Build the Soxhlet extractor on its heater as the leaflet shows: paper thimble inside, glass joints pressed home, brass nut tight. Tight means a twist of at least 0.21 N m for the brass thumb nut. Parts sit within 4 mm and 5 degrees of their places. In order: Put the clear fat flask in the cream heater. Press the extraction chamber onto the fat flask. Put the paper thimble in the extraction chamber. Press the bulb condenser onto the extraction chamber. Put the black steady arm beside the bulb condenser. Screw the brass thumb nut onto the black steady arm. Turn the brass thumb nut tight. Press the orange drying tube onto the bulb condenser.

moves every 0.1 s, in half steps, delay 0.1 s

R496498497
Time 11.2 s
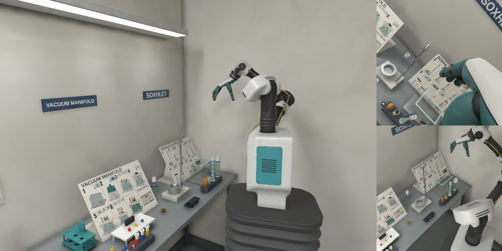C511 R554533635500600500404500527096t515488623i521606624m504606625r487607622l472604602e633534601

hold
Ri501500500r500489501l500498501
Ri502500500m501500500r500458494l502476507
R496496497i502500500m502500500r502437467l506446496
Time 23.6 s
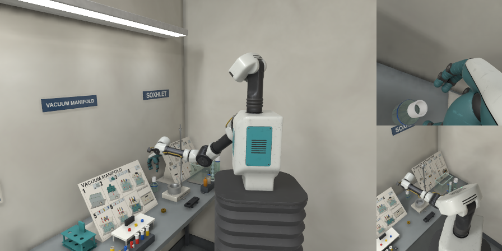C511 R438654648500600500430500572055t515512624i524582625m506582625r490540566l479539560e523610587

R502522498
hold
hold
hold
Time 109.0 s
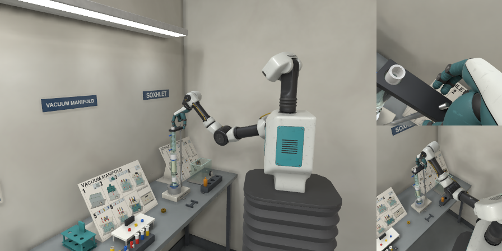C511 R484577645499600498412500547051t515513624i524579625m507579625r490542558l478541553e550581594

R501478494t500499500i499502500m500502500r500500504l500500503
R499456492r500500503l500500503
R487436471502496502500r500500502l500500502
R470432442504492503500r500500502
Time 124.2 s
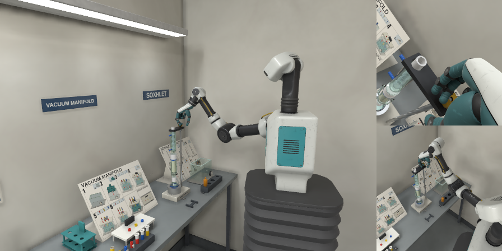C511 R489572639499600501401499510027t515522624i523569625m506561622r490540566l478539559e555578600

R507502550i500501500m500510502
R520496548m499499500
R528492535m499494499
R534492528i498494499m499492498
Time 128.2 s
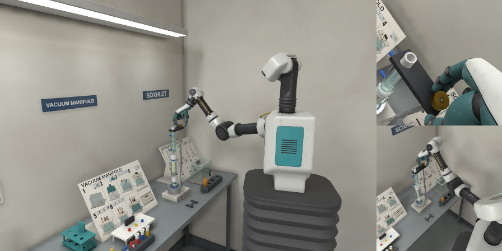C511 R488573647500600499400500509039t515522624i525575626m507577627r490540566l478539559e555574601

R534494528
R528496525i498488498m500497499
R514496523i498483498
R492494511i499483498
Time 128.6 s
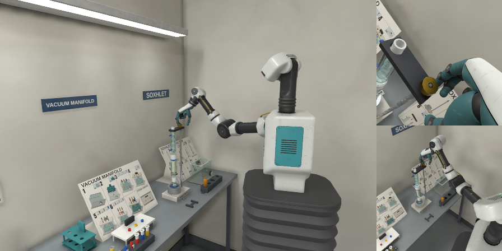C511 R492573653500600500401500510037t515522624i524578626m507572625r490540566l478539559e558572604

R465494490i500495499
R455496466i501503501
R463498447i501505501
R482498450
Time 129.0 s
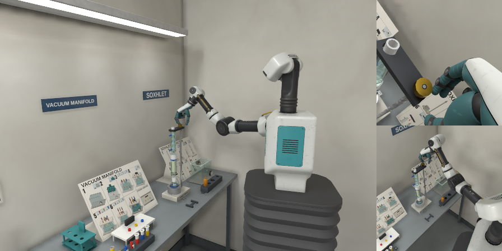C511 R487573651500600500401500510033t515522624i524569625m507571625r490540566l478539559e552570600

R497498469i500502500
Ri500501500
R505496497
hold
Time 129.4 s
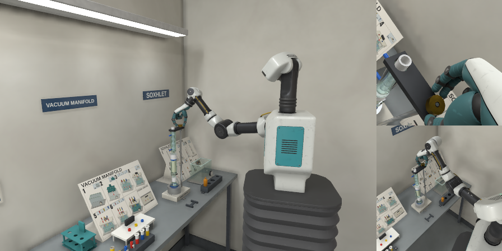C511 R485573646500600500401500510034t515522624i524572625m507571625r490540566l478539559e552572599

R503496496
R513496494
R525496498
R532496514
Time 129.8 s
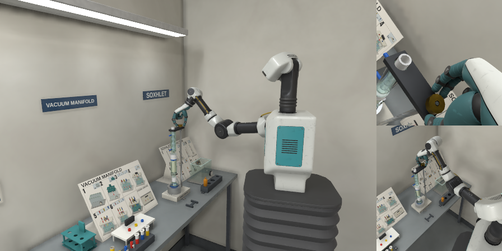C511 R485573646500600500400500510034t515522624i524572625m507571625r490540566l478539559e552573599

R533496530i500499500
R535496533m499496499
R536496529i498491499m499497499
R524496526i497486499m500499500
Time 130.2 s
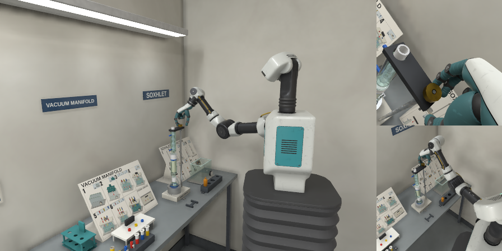C511 R490573650499600500400499509040t515522624i526584626m506571625r490540566l478539559e557573603

R508496526i496480498
R483496507i497480497m500501500
R461496481i499495499
R459496456i501504501
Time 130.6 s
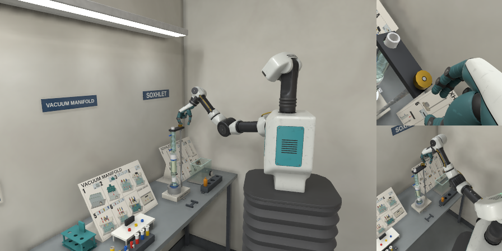C511 R491573654500600500401500510031t515522624i522565624m506571625r490540566l478539559e554569602

R473496447i501506501
R500498455i501505501
R524496480
R535496510
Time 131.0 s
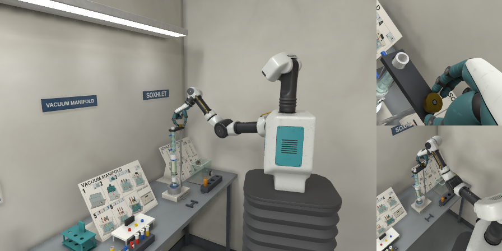C511 R485573647500600500400500510034t515522624i523571625m506572625r490540566l478539559e552572599

R535496531
R535498534i499496499m500495499
R535498531i498491499
R523498528i497485498
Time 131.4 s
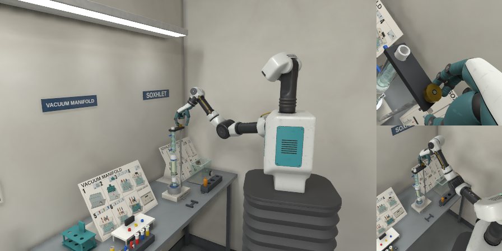C511 R489573649499600500400499509040t515522624i526583626m506572625r490540566l478539559e556573603

R509496528i496480498
R483496507i498480497m500501500
R461496481i500496500
R457496456i501504501
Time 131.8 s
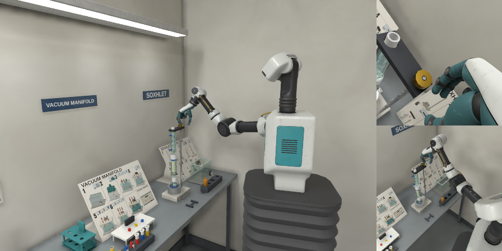C511 R491573655499600500401500510031t515522624i523565624m506571625r490540566l478539559e554569602

R469496444i501506501
R489498457i501505501
R501496480
Ri500501500
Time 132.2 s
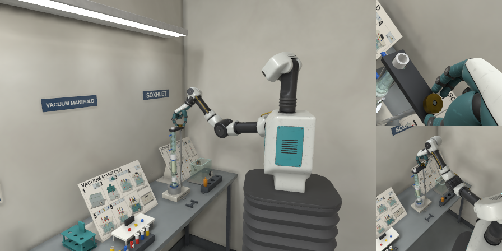C511 R485573646500600500400500510034t515522624i524571625m506572625r490540566l478539559e552572599

R504496499
hold
Rt500505500i500495500m500496500
hold
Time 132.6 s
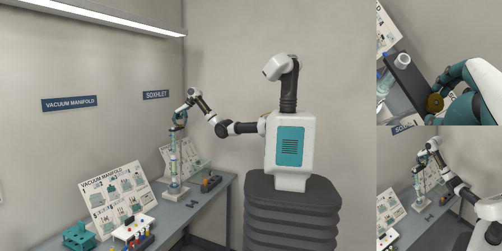C511 R485573647500600500401500510034t515522624i524572625m506572625r490540566l478539559e552572599

R501496496500502500500t500505500i500495500m500496500
R503498496t500501500i500495500m500496500
Rt500499500i500495500m500496500
Ri499500500m500496501
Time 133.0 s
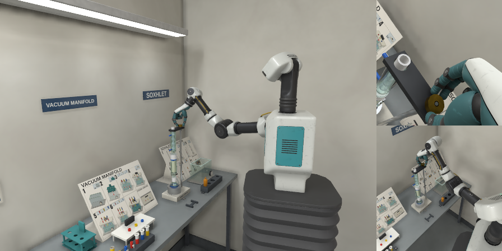C511 R485573647500600500401500511025t515526625i524566626m506566625r490540566l478539559e552572599

Rt500508498i499496499m500498499
Rt502523493i498489496m500492496r500500498l500500498
Rt503529490i498485495m500489494r500500497l501500497
R503494496502506500500r500500497
R503494496502522500500m499489496r500500497l501501497
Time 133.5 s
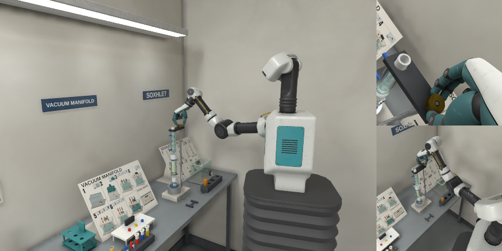C511 R485574647500600500401500511021t515529624i524565625m506564624r490540564l479539557e552573599

R503494496502538500500i498485495r500500497
R503494496500550500500r500500497l500500498
R500494498500554500500r500500497l500500498
R500496498500558500500t507527490i497485495m500488495l500501498
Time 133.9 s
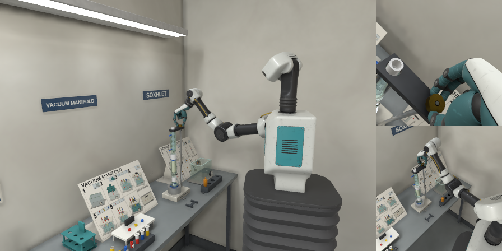C511 R485573646500600500406500534020t511529624i524564625m506564625r490540560l479540554e551576597

R502496498502558500500t509531487i497484494m500486493r500501497l500501498
R502494498502556500500t511535485i497483494m500484493l500501498
R502494498500556500500t513536484i496482493m499483492
R502494498500558500500r499501499l500501499
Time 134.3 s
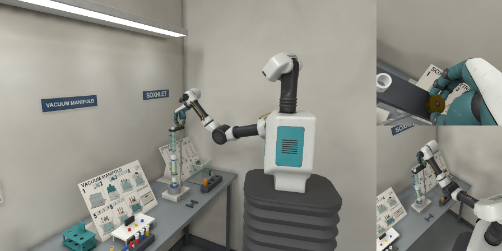C511 R485574646499600500424499565018t508530623i525562625m507564624r490541557l478541552e548579592

R502494498500556498500t516536483i496483493
R504494499502544498500
R504494499502532498500t518537483r500502499
R504494499500522500500
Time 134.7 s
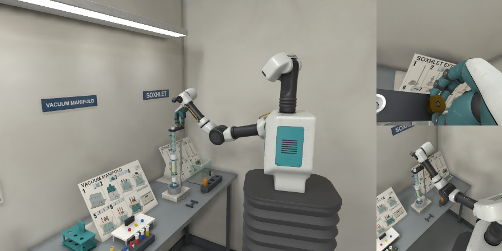C511 R485574646500600501450499587018t506530623i524561625m506564625r490542556l478542551e543578587

R503496496500492500500t520537483
hold
Rt522537482
hold
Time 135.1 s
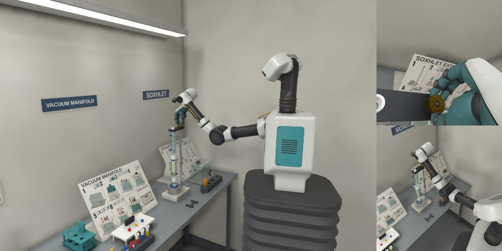C511 R485574647499600501446499584018t508530623i524562625m506564624r490543556l478542551e543579587

hold
R501496496500486500500t512522493i498489496m500490496
R501496496500472500500t501502500i500499500m500499500
R501496496500474500500t500498500i500502500m500502500
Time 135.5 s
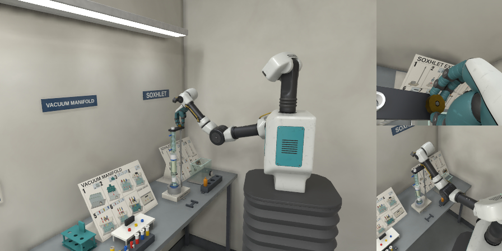C511 R485574647499600501442499581019t509529623i525563625m506564625r490543556l478542551e544579588

Rt499496500i500504500m500504500
R501496496t501491500i500509500m500509500r500499502l500499501
Rt504491500i499509500m500508500r500498504l500498504
Rt505495500i499505500m500504500r500497505l501497504
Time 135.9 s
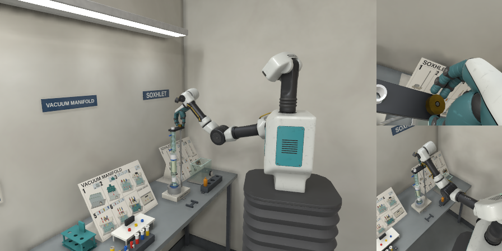C511 R485573646500600501435499576036t510520624i525572625m506572625r490542558l478541552e545579589

R503490496t504495500i499506500m500505500r500499506l501499505
R504470499t503494500i500508500m500507500
R511454506r500500504l500500503
R536466529500502502500
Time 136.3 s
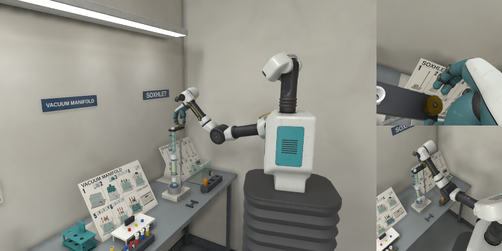C511 R485570647499600500435499576050t515514624i524580625m506579625r490541564l479539558e544576589

R559500547l500500502
R573548545r500500501
R570584529
R562608505
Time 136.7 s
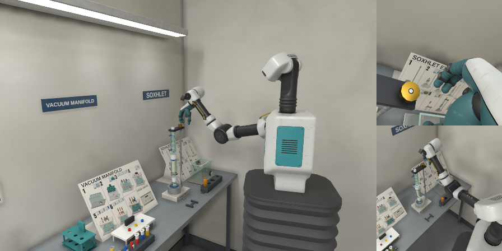C511 R496576655499600500436499577053t515513624i524581625m506580625r490540566l478539559e555583598

R554612493500498498500
R549614484
R548614482500496498500
R548614482
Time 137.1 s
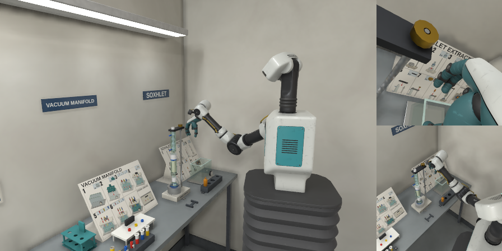C511 R506598653500600501435499576053t515513624i524581625m506580625r490540566l478539560e576600602

R550616482500496498500
R549614484
R548614482498496500500
R546614482498496500500
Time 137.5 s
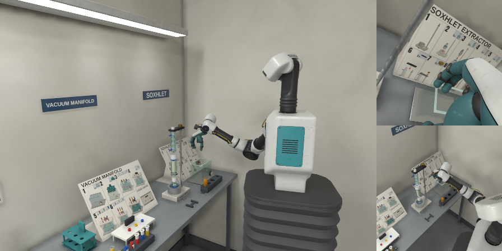C511 R515620650501600501433500575053t515513624i524581625m506580625r490540566l478539560e599606604

R546614482500494500500
R546616484500496500500
R543614485500496502500
R535610488
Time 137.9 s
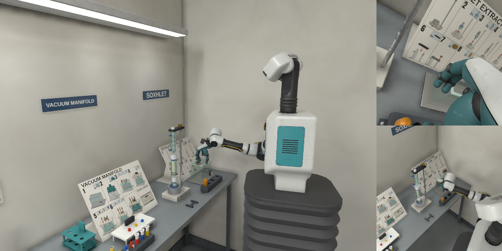C511 R522640648501600500431500573053t515513624i524581625m506580625r490540566l478539560e612608603

R524598490
R512576492500498500500
R503552494
R498524498
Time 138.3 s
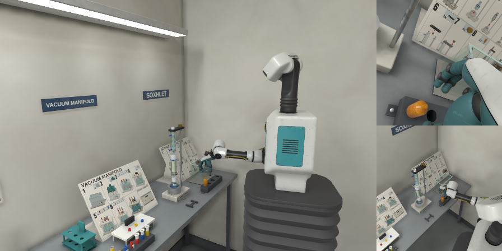C511 R526658646500600500430500572053t515513624i524581625m506580625r490540566l478539560e618614596

hold
hold
R500498498
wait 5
R498496498
hold
hold
hold
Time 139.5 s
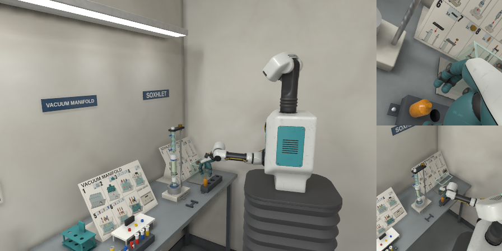C511 R526660646500600500430500572053t515513624i524581625m506580625r490540566l478539560e617615595

R498514498t500505500i500495500m500496500
R498530498
R501544496i500495500m500496500
R500544498t500504500i500495500m500496500
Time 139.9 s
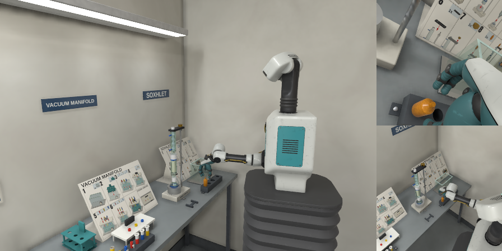C511 R526665646500600500430500572044t515517624i524576625m506576625r490540566l478539560e616618593

R500540498i500495500m500496500
R500532498t500503500i500496500m500496500
R500516498t500503500i500496500m500496500
Rt500503500i500496500m500496500
